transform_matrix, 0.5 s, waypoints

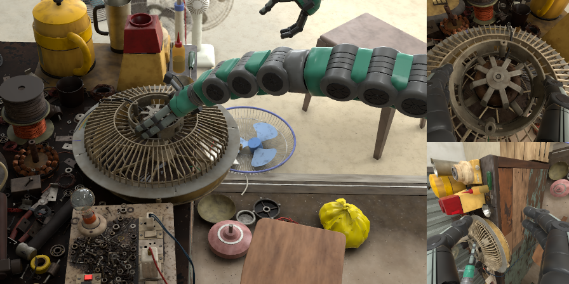R 798 -370 191, 69 24 -68, -64 -22 -73, 80, tips 0 -49 146, 12 48 147, -12 47 147. L 973 90 138, 74 -5 -67, -6 -100 1, 126, tips 0 77 143, 12 -75 145, -12 -77 144. Camera 435 1195 1163, 24 -70 -67, -94 -35 3
right matrix: 0.332 -0.645 0.689 0.798 -0.943 -0.225 0.244 -0.370 -0.002 -0.730 -0.683 0.191; gripper: 0.080; thumb: 0.000 -0.049 0.146; index: 0.012 0.048 0.147; middle: -0.012 0.047 0.147
left matrix: 0.670 -0.058 0.740 0.973 -0.032 -0.998 -0.049 0.090 0.742 0.009 -0.671 0.138; gripper: 0.126; thumb: 0.000 0.077 0.143; index: 0.012 -0.075 0.145; middle: -0.012 -0.077 0.144

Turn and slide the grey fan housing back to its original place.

right matrix: 0.332 -0.645 0.688 0.798 -0.943 -0.225 0.244 -0.370 -0.002 -0.730 -0.683 0.191; middle: -0.012 0.048 0.147
left matrix: 0.660 0.179 0.729 0.985 0.121 -0.984 0.132 0.089 0.741 0.001 -0.672 0.141; gripper: 0.121; thumb: 0.000 0.048 0.151; index: 0.012 -0.053 0.152; middle: -0.012 -0.053 0.152
